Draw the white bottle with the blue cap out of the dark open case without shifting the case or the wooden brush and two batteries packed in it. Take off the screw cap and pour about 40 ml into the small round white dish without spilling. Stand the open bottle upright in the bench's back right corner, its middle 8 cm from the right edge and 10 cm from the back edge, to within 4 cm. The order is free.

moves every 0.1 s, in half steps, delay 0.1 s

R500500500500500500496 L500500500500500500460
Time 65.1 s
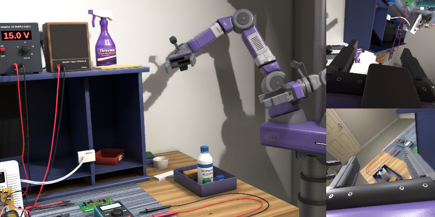C509 R517517630487522403404522518094e592472689 L585549573406532511489502401094e681469580

R502504498 L500502498496500496460
R502508496 L498504496492502490460
R504518490502498502500 L494506492486502484500
R508530484 L490508488479504477465
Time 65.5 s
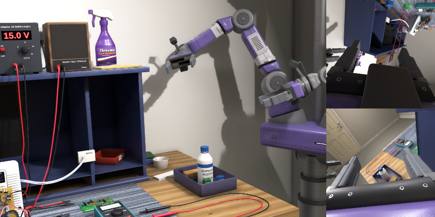C509 R517520628487523404404521518090e592473689 L584550572409541509488495401061e683468581

R509540478502496504500 L488512486477506473500
R509546474502496504500 L485512480475506473500
R507544476502496504500 L485512480477508473500
R509540478502496502500 L489510482481508477500
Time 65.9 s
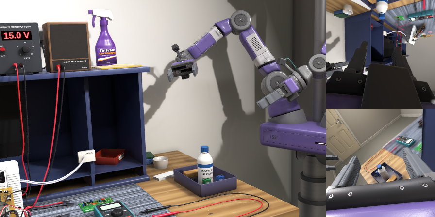C509 R519530623490524403403518515090e588474688 L581552568420560505480481404048e682468582

R509536480502498502500 L490508484483506479500
R509534482502498504500 L490508484485506480500e471496519
R507536482504496504500 L490508484485508480500e457494535
R507540480 L490510486485510476500
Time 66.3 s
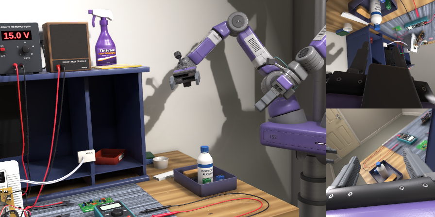C509 R521537619491526404402516513090e584476687 L579554565429570502472474408048e676467586

R509542476502496502500 L490510484483510473500
R511546474502496504500 L494510484481512471500
R511550474504496504500 L498508488481512471500
R511550474504496504500 L502506492481516473500
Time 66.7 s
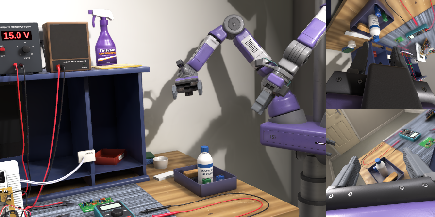C509 R523547613493527404401513511090e579479686 L577556562446584497458470414048e664467597

R511548474502496504500 L502502498475534483500
R511548474502496504500 L500502500468554491500
R511548472504496504500 L500500498460572495500
R511548472504496504500 L500500500454586495500
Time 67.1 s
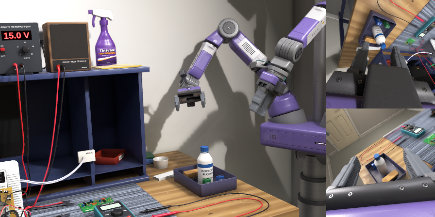C509 R526559606496529405401510507090e572484684 L577556561452588495423455455048e662468597

R511550474502496504500 L500500500450592496500
R511550474502496504500 L500500500450592496500
R511550474504496504500 L500500500450590494500
R511550474504496504500 L500500500450590494500
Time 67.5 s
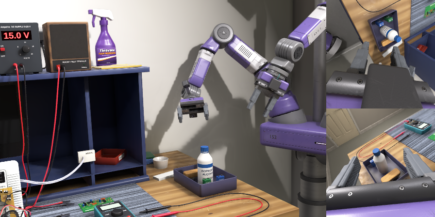C509 R528569601498531405400507505090e566490681 L577556561452588495414454523048e665468591

R511548474502496504500 L500500500450592496500
R511548474502496504500 L500500500450592496500
R511548474504496504500 L500500500450592494500
R511548474504496504500 L500500500450592494500
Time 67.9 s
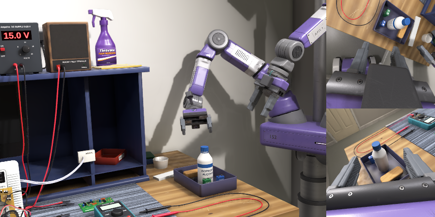C509 R531581595500533406400503501090e559497678 L577556562452588495461484591048e668469586

R509550474502496504500 L500500500450592494500
R509548474502496504500 L500500500450592496500
R509544478504498504500 L500500500450592496500
R509536480 L502500500450590494500
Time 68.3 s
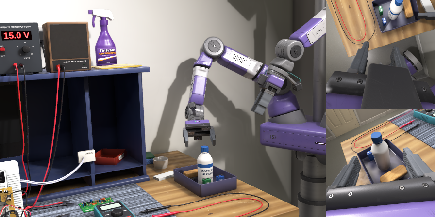C509 R533590590501535406400501499090e554504674 L577556561451587495521517596048e670470581

R506524486502498502500 L502500500452588493500
R504514494 L500500500454584495500
R502508498 L498500500462568497500
L500500500474548497500
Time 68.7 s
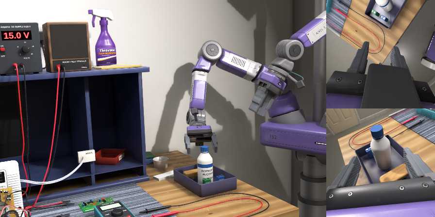C509 R534594587502536407400500498090e552507672 L577556562452587495571543556048e671471578

L500500500486524498500
hold
L500500500500500500500
hold
hold
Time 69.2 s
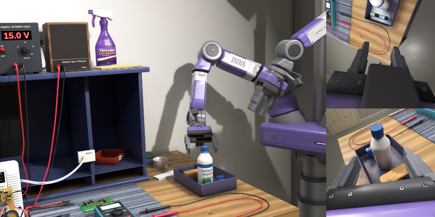C509 R534594588502536407400500498090e552507672 L577556561452587495577545546048e671471577

R500510484500500500492 L500500500492516498500
R499522464 L500500500482534499500
R500534442 L500502500470556497500e502502496
R502540430 L500502500460574495500
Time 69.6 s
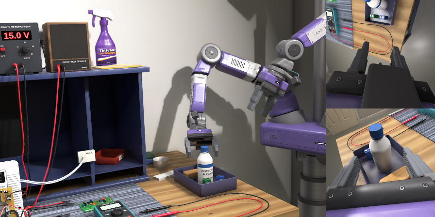C509 R534599580502536407400500498086e550512667 L577556561452587495585548519048e672472576

R500534436500500500494 L500500500456582495500
R500524448 L500500500456580495500
R501514462 L500500500464564497500
R501508478 L500500500476544499500
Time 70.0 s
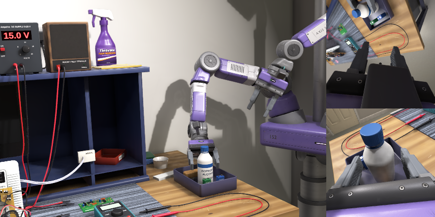C509 R534604568502536407400500497080e548520660 L577556562452587495579541455048e673473574

R500504492 L500500500488522498500
hold
R500500500
R500500500500500500492
hold
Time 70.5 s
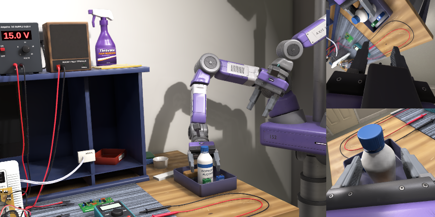C509 R534605567502536407400500498080e548521659 L577556562452587495575538446048e673473573

hold
hold
R500500500500500500492
hold
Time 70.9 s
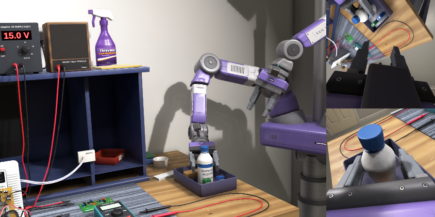C509 R534605567502536407400500498066e548521659 L577556562452587495575538446048e673473573

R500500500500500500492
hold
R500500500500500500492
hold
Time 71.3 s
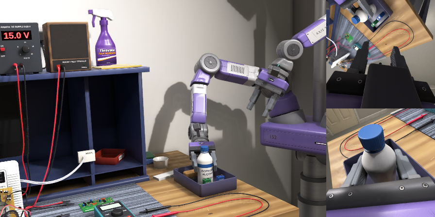C509 R534605567502536407400500498057e548521659 L577556562452587495575538446048e673473573

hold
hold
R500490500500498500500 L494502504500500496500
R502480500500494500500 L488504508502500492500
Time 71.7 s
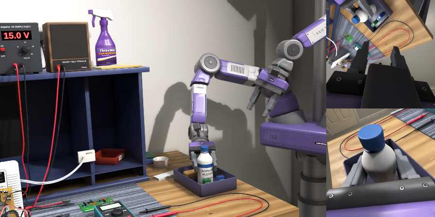C509 R534605567502536407400500497057e548520659 L577556562452588495575538446048e672473573

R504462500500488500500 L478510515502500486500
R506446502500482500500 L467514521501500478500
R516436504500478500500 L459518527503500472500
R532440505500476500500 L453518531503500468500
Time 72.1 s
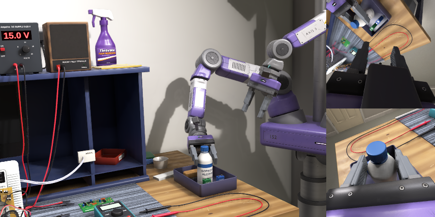C509 R535595567512536407401500487058e551512659 L571559565464593496580528446048e659477573

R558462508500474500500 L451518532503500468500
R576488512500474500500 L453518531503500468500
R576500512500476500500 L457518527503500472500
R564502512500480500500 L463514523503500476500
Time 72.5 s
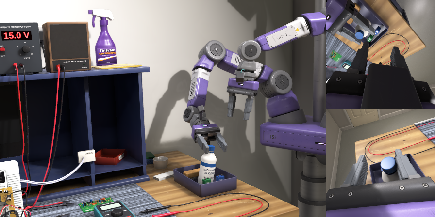C509 R549589569529536411405500469058e554506659 L561563572488599499584509447048e638488576

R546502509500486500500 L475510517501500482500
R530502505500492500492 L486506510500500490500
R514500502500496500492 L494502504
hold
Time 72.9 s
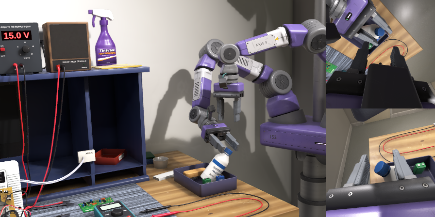C509 R558589571537536414408500460049e554505659 L556565576500600500585500447048e630495579

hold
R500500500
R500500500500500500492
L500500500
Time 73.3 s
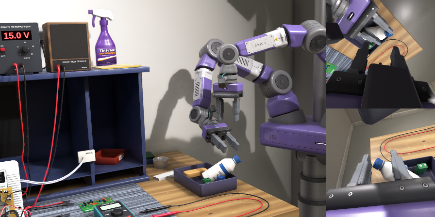C509 R558589571537536415408500460035e554505659 L556565576500600500585500447048e630495579

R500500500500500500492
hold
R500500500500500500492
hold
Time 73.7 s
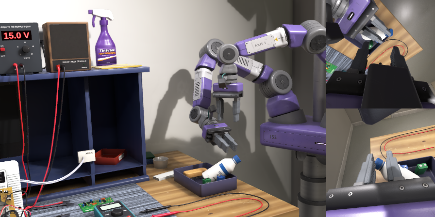C509 R558589571537536415408500460017e554505659 L556565576500600500585500447048e630495579

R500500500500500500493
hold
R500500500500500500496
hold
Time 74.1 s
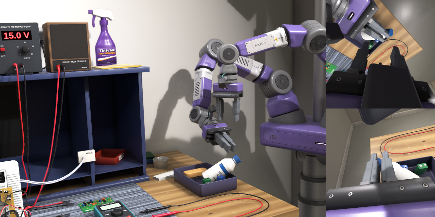C509 R558589571537536415408500460003e554505659 L556565576500600500585500447048e630495579

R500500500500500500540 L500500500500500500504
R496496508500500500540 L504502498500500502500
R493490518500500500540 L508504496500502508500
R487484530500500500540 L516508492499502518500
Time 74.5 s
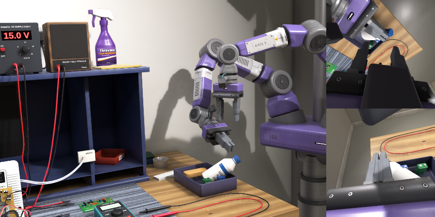C509 R557588573537536415408500460003e554504660 L557565575497600500584502446052e632493578

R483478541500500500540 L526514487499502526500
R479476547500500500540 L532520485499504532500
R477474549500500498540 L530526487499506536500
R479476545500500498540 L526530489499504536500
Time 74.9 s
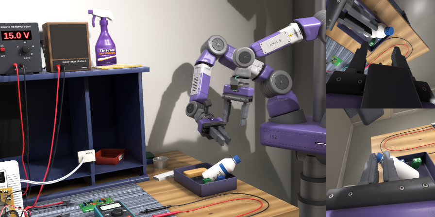C509 R553583581537536415408500460030e557500666 L562569573477597499581518444052e647484573

R483480539500500500540 L522534489499504534500
R487486528500500500540 L518538491499506534500
R491492518500500500536 L514540494499504536500
R496496508 L510540496499504536500
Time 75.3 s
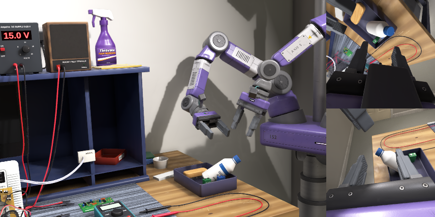C509 R550579589537536415408500460076e559497670 L567577570452588499571538441052e655480571

L508540498499506536500
R500500500 L506540500501506536500
L504538498499504536500
L502538494497504534500
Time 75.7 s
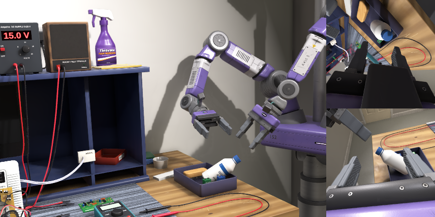C509 R550579590537536415408500460090e559497670 L569586570431572502556556439052e646481579

R500500500 L502536494499504534500
L502528496499502528500
L502518498499502518500
L500510500500502510500
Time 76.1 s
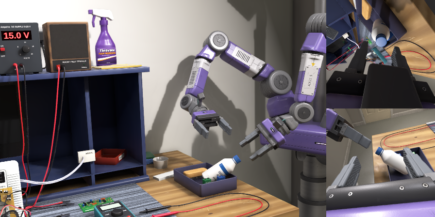C509 R550579590537536415408500460090e559497670 L569593569417555503541566437052e638489575

hold
hold
hold
L488506502500500500492
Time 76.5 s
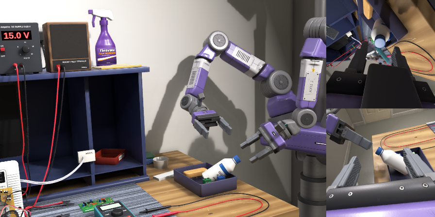C509 R550579590537536415408500460090e559497670 L569594569415553503539567437052e637490575

L476514501500500498500
L468520501502500496500
L466518501
L474516499502500498500
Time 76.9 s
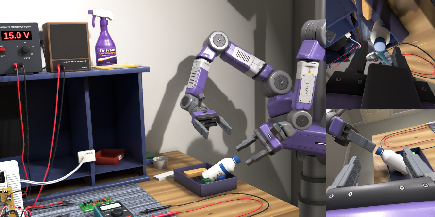C509 R550579590537536415408500460090e559497670 L563598569416554504540567437044e633494575

L482510499
hold
hold
L500498500500502500460
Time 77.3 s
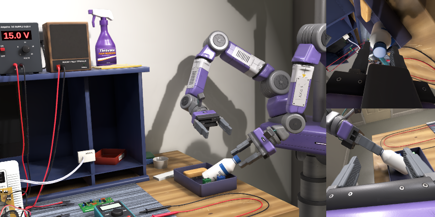C509 R550579590537536415408500460090e559497670 L561599569416555504541567438044e631496575

L500500500500502500460
L500500500500500500470
hold
hold
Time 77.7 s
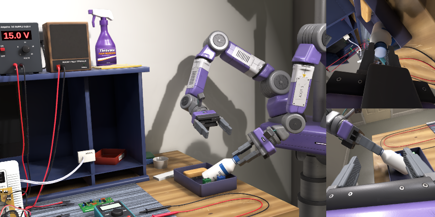C509 R550579590537536415408500460090e559497670 L561599569416555505540567438027e632496575

hold
L500492500500500496500
L498482502500500490500
L492466502499500482500
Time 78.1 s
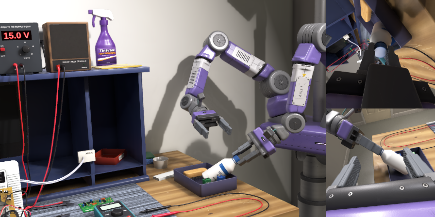C509 R550579590537536415408500460090e559497670 L561598569418557505542566438027e633493576

L488454504499500476500
L488446506499500470500
L488444508499502468500
L492450502497500472500
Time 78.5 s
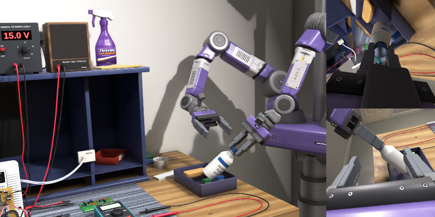C509 R550579590537536415408500460090e559497670 L558588571431573505554556437027e644485574

L494460494495498478500e544516433
L496466498497498480500e525518453
L496468508499500476500e505516476
L496468510499502470500e490514492
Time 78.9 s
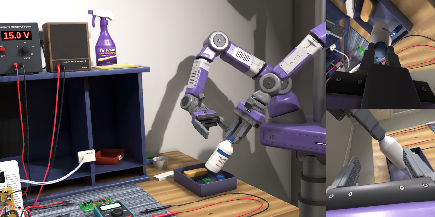C509 R550579590537536415408500460090e559497670 L557579570446584502564543437027e650488563

L498472512499502466500
L498478512499500464500
L498486512499500464500
L498494512499500464500
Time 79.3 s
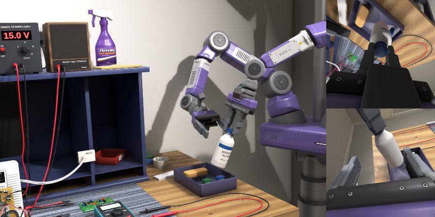C509 R550579590537536415408500460090e559497670 L556573573473596502574521436027e643492565

L498500510497500466500
L498502508497500470500
L498502506499500476500
L498502504500500484500
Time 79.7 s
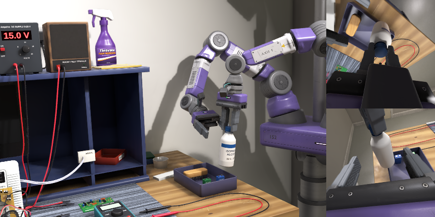C509 R550579590537536415408500460090e559497670 L556573575496600501576503435027e632499570

L500502502498500492500
hold
hold
R508510484500500500492
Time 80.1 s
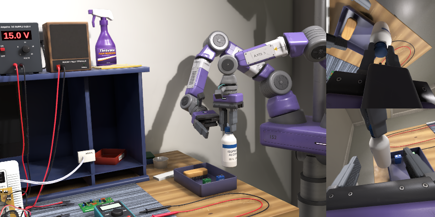C509 R550579590537536415408500460090e559497670 L556574576500600500576500435027e630501572

R515522466
R522532447
R526536437
R526530441
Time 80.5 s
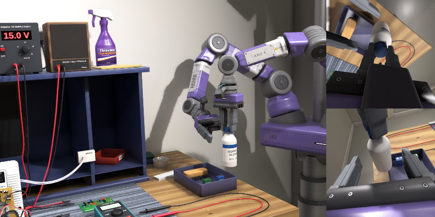C509 R554585579538536415408500460082e556502664 L556574576500600500576500435027e630501572

R523522451500500500500
R515514468
R509508482
R504504490
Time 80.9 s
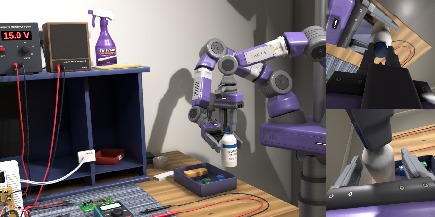C509 R558589572538536415408500460082e554506659 L556574576500600500576500435027e630501572

hold
R500500500
R500498502500500500492
hold
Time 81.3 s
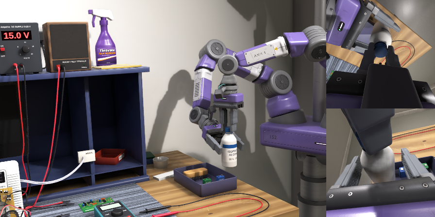C509 R558589571538536415408500460082e554506659 L556574576500600500576500435027e630501572

hold
hold
hold
R500500500500500500492
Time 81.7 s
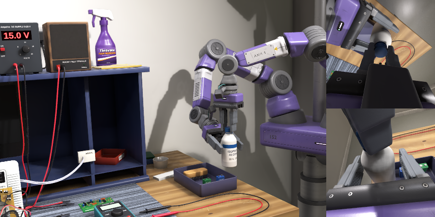C509 R558589571538536415408500460074e554506659 L556574576500600500576500435027e630501572

hold
R500500500500500500492
hold
R500500500500500500492
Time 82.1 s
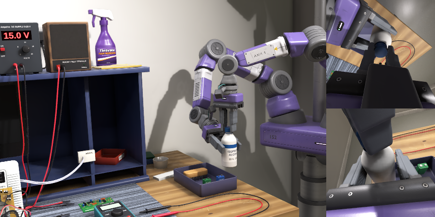C509 R558589571538536415409500460058e554506659 L556574575499600500576500435027e630501572

L500498502502500498500
hold
hold
R500500498500500502492
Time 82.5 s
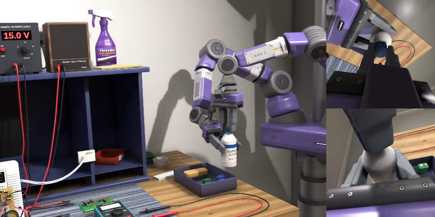C509 R558589571538536415409501460056e554506659 L556574576500600500576500435027e629501572

hold
hold
L502500502500490498500
R500502500500502500500 L502500502500478498500
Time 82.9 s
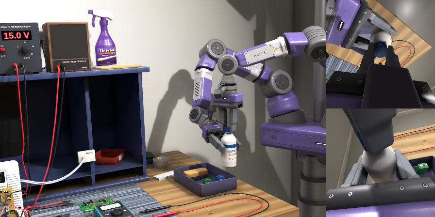C509 R558589571538536415409501459056e554506659 L556574576500600499578500437027e629501572

R498500498500506500500 L500498500502460500500
R496500498500510502500 L500498500502440500500
R498500498498512502500 L500498500502420500500
R498500498498514500500 L500498502502406500500
